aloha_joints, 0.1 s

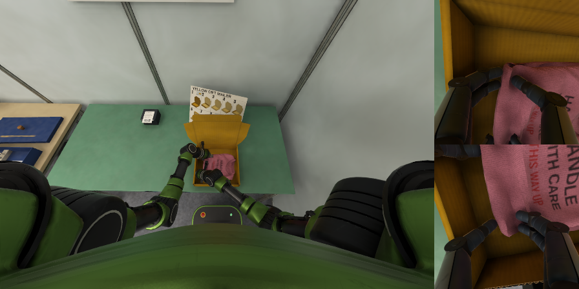R joints -47 -6 81 19 -32 128, 377 82 37, 30 -1 -95, -16 -99 -4, 30, tips 0 -24 146, 12 22 147, -12 25 147. L joints -9 2 73 46 -63 76, 504 83 37, 24 -4 -97, -1 -100 4, 14, tips 0 16 142, 12 -14 144, -12 -16 144. Torso joints 806. Base. Head 0 62. Camera 97 1 993, 47 0 -88, 0 -100 0
[-0.159, 0.037, 1.276, 0.795, -1.093, 1.333, 0.11, 0.000, 0.016, 0.142, 0.012, -0.014, 0.144, -0.012, -0.016, 0.144, -0.828, -0.104, 1.415, 0.337, -0.558, 2.238, 0.24, 0.000, -0.024, 0.146, 0.012, 0.022, 0.147, -0.012, 0.025, 0.147, 0.806, 0.000, 0.000, 0.000, -0.001, 1.081]

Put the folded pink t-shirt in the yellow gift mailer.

[-0.155, 0.015, 1.369, 0.772, -1.147, 1.386, 0.24, 0.000, 0.024, 0.145, 0.012, -0.023, 0.147, -0.012, -0.023, 0.147, -0.831, -0.123, 1.502, 0.301, -0.623, 2.281, 0.24, 0.000, -0.024, 0.146, 0.012, 0.023, 0.147, -0.012, 0.023, 0.147, 0.806, 0.000, 0.000, 0.000, 0.000, 1.081]
